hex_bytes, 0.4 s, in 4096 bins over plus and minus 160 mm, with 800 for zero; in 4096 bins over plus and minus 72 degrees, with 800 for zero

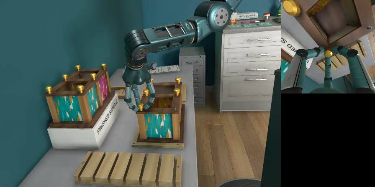R -43 371 738, 0 100 0, 27 0 -96, 24, tips 0 -21 152, 17 10 152, -18 10 152. Base. Camera 525, -4 40 91, 99 11 0

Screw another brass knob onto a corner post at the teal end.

8047FC8007FF80E2B5D298007F98018208068098077F8803800800800
